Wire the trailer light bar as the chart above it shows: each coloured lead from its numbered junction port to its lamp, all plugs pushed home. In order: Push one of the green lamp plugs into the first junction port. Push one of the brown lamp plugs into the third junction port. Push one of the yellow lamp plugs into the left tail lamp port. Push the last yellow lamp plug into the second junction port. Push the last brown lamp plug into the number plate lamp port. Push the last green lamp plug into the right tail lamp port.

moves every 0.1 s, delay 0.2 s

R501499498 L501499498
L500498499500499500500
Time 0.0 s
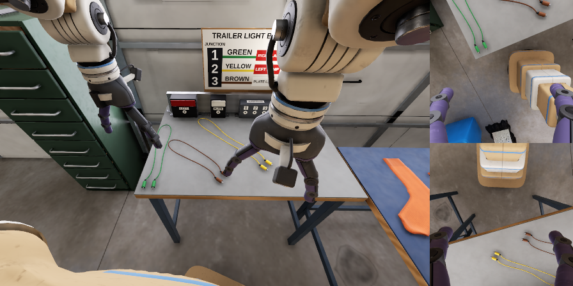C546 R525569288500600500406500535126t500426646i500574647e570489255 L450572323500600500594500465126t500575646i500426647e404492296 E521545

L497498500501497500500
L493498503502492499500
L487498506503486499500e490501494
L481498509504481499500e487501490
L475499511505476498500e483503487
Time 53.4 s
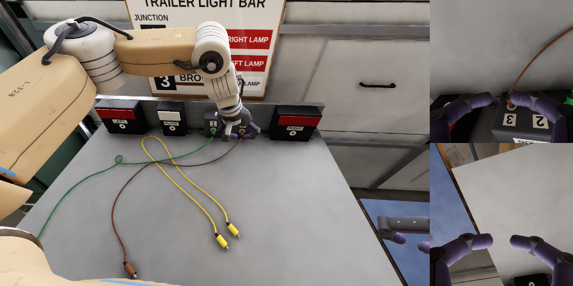C546 R576576266506599516406500535020t500482630i500518630e620501234 L522596343531593520410521539020t500519630i500482631e446524321 E521545

L488503452503541502500
L488505453503541502500e486499501
L488505452504542501500
L488505452504543501500
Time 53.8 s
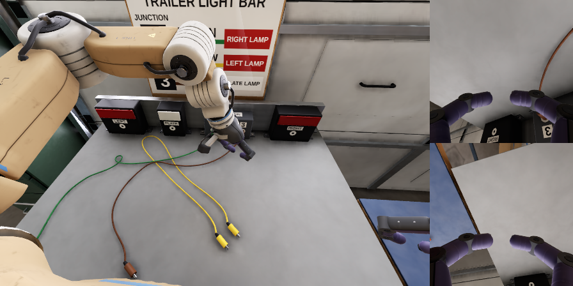C546 R576575266506599516406500535020t500482630i500518630e620501234 L517596324536593507443515581020t500519630i500482631e439524322 E521545

L488505451504542500500
L487505451504542499500
L487505452503541498500
L488507454503541498500
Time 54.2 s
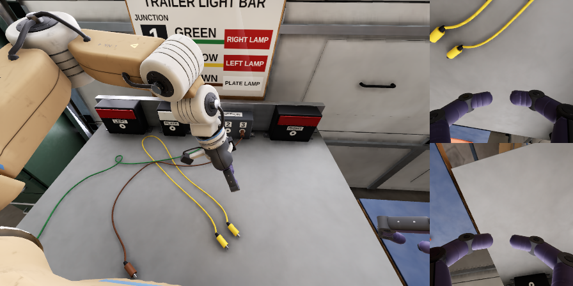C546 R576576266506599516406500535020t500482630i500518630e620501234 L513599304535593493498508600020t500519630i500482631e437525322 E521545

L489510458503540498500e507504502
L488516466502536497500e506508501
L487520474501531497500e504513501
L489518484501522498500e502516503
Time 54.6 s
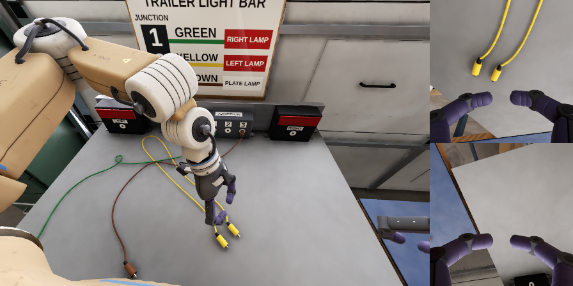C546 R576575266506599516406500535020t500482630i500518630e620501234 L508603286529593479553502585020t500519630i500482631e439527322 E521545

L491514491500514499500e500513502
L495507496500506499500
L498502498500502500500
hold
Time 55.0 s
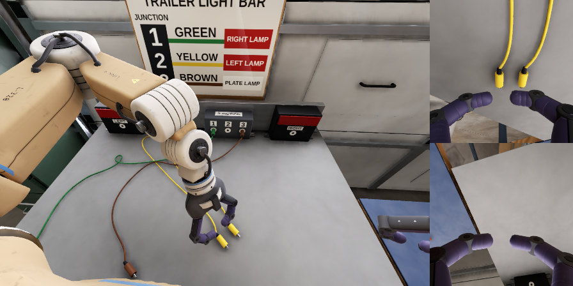C546 R576575266506599516406500535020t500482630i500518630e620501234 L504610280525593472575500566020t500519630i500482631e440531323 E521545

hold
hold
hold
L498509499
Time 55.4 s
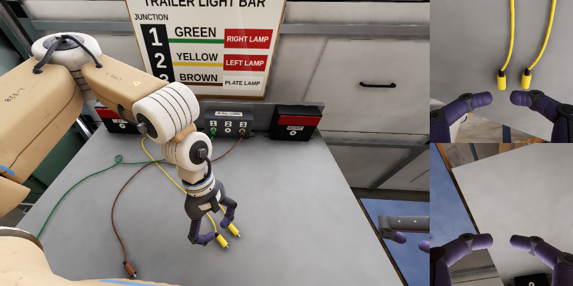C546 R576575266506599516406500535020t500482630i500518630e620501234 L504610280524593472575500566020t500519630i500482631e440531323 E521545

L497519499
L497521499
L498515498
L496509496
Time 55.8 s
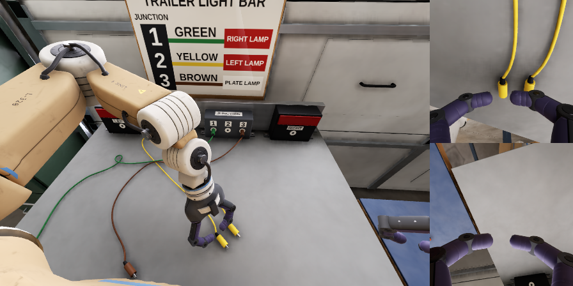C546 R576575266506599516406500535020t500482630i500518630e620501234 L503616280524593471575500566020t500519630i500482631e440536324 E521545

L493506494
L492505494
L493505494
L496503496
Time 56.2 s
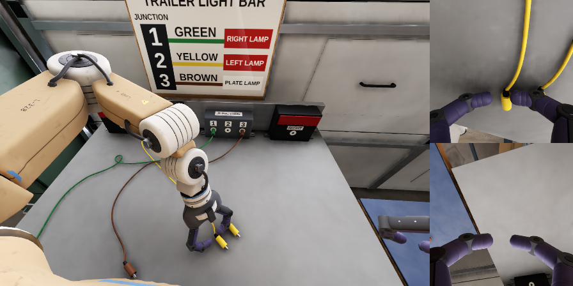C546 R576575266506599516406500535020t500482630i500518630e620501234 L501619278524593472575500566020t500519630i500482631e439539324 E521545

L498502498
hold
hold
Lt500496501i500504501
hold
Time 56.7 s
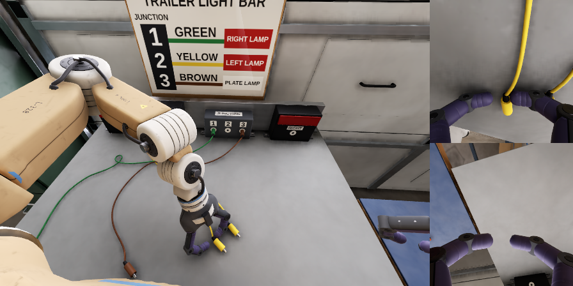C546 R576575266506599516406500535020t500482630i500518630e620501234 L500620277525593472575500566020t500518629i500482630e439540324 E521545

Li500504501
Lt500497500i500505500
Li500505500
Lt500497500
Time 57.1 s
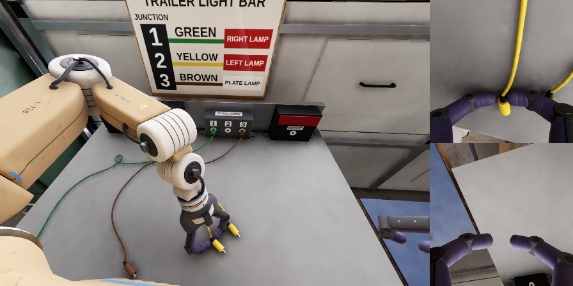C546 R576575266506599516406500535020t500482630i500518630e620501234 L500620277525593472575500566011t500514630i500486630e439540324 E521545

Lt500497501i500504501
Lt500499499i500504498
Lt500493495i500513491
Lt500486490i500523483
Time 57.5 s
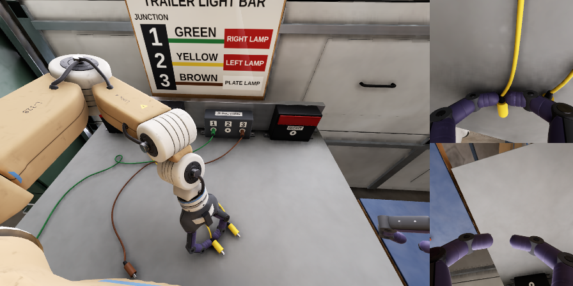C546 R576575266506599516406500535020t500482630i500518630e620501234 L500620278525593472575500566005t500512630i500490630e439540324 E521545

Lt500486491
L499496499t500490495i500516491
L499493499t500494498i500511495
L500487499i500510495
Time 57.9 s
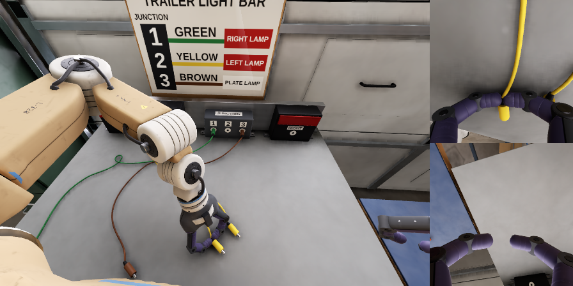C546 R576575266506599516406500535020t500482630i500518630e620501234 L500621277524593472575500566000t500510628i500493628e439540324 E521545

L500482499t500493497i500511494
L500478499
L499479499
L499485499
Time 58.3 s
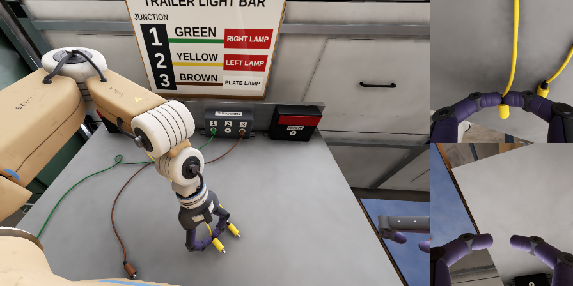C546 R576575266506599516406500535020t500482630i500518630e620501234 L500614277525593472575500566001t500510629i500493630e439535324 E521545

hold
hold
hold
hold
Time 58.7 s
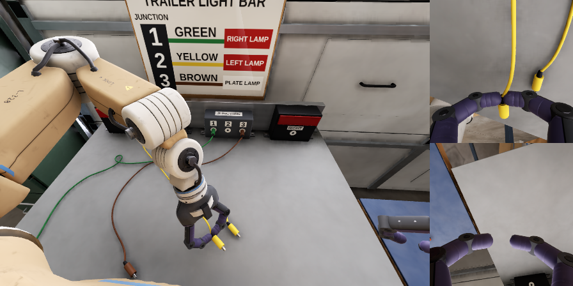C546 R576575266506599516406500535020t500482630i500518630e620501234 L500611277524593472575500566001t500510629i500493630e438532323 E521545

hold
L500499499
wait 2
L500499500
hold
L499498500500499500500
L497495506500495500500
L495490516501490500500
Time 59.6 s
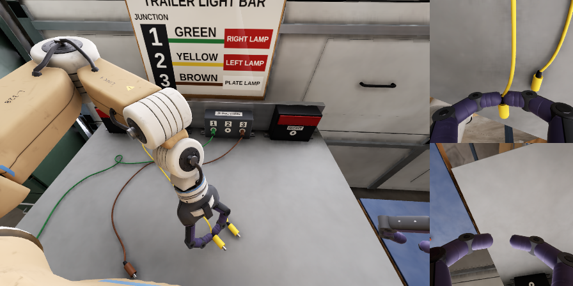C546 R576575266506599516406500535020t500482630i500518630e620501234 L500611277524593472575500566001t500510629i500493630e438533323 E521545

L491482535501482500500
L487478552501475501500e457484495
L478480563500470501500e450488490
L469486564500468501500t500491494i500514491e448495487
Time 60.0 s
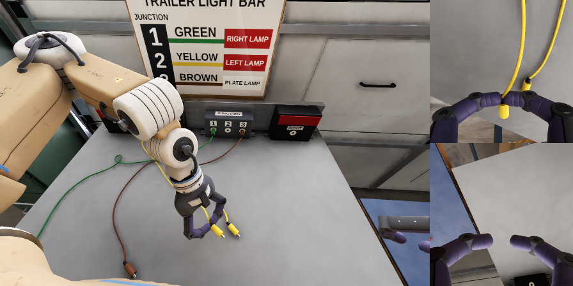C546 R576575266506599516406500535020t500482630i500518630e620501234 L498606288529593478562500579001t500510629i500493630e426528322 E521545

L461493559501467501500t500489493i500517489e451500484
L456498552501467502500t500487492i500519487
L451500543501467502500t500486491i500521485
L448501535500466502500t500485490i500523483
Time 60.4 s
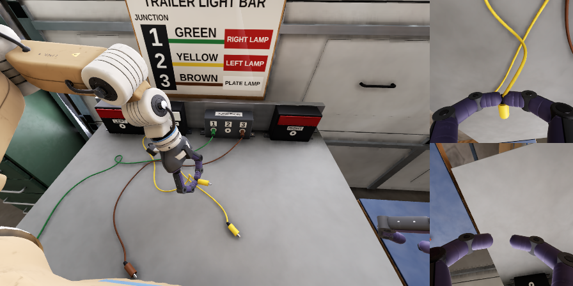C546 R576575266506599516406500535020t500482630i500518630e620501234 L485602314535593492520500598001t500510629i500493629e405528315 E521545

L447500530501466502500t500484489i500524482
L447500526500467502500
L445500524500467502500
L445501522500467502500
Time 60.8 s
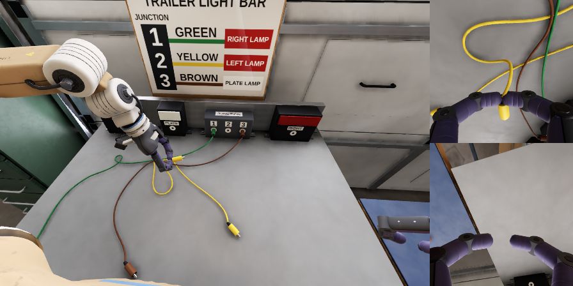C546 R576575266506599516406500535020t500482630i500518630e620501234 L464602329533594509473501596000t500509629i500493629e389531305 E521545

L445501522500466502500
L446500520500467502500
L446500519499467502500
L445500520499466502500
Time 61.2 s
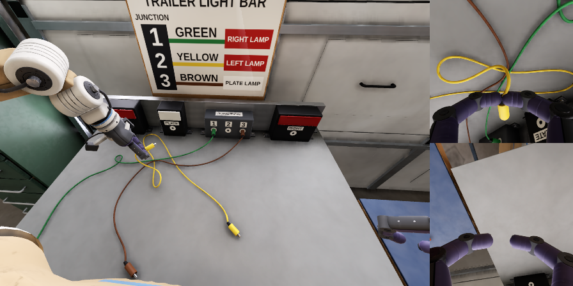C546 R576575266506599516406500535020t500482630i500518630e621501234 L441603339524595521432501573000t500509629i500493630e379535295 E521545

L448501520499468501500
L452503521500470501500
L464507523500475502500
L478512525500482502500e509497512
